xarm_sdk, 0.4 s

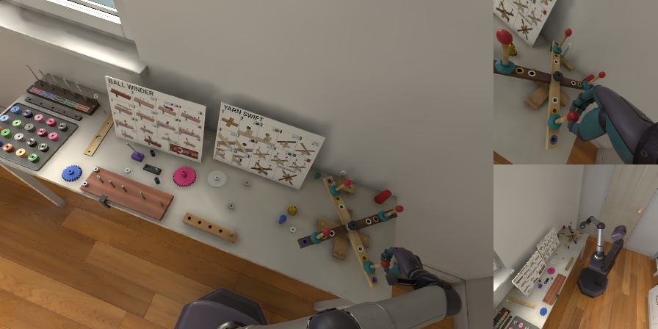R 453 -390 182, 1 0 -100, 99 14 1, 16, tips 15 31 123, 24 62 125, 5 62 124, -10 43 56, -22 41 51. Base. Camera 115 79 1058, 50 9 -86, 35 -93 10
arm.set_servo_cartesian([453.3, -389.7, 182.1, 179.5, 0.1, 98.1])
arm.set_gripper_position(138)
arm.move_thumb(14.6, 31.5, 123.4)
arm.move_index(23.6, 62.4, 125.2)
arm.move_middle(5.5, 61.7, 124.3)
arm.move_ring(-9.9, 43.2, 55.7)
arm.move_little(-21.7, 41.4, 50.9)
base.move(0.0, 0.0, 0.0)

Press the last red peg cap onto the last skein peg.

arm.set_servo_cartesian([457.0, -386.7, 198.4, 180.2, -0.4, 98.2])
arm.set_gripper_position(16)
arm.move_thumb(16.9, 47.2, 118.6)
arm.move_index(22.3, 53.3, 122.2)
arm.move_middle(5.8, 54.8, 121.4)
arm.move_ring(-10.0, 43.5, 55.5)
arm.move_little(-21.3, 41.4, 50.9)
base.move(0.0, -0.2, 0.0)
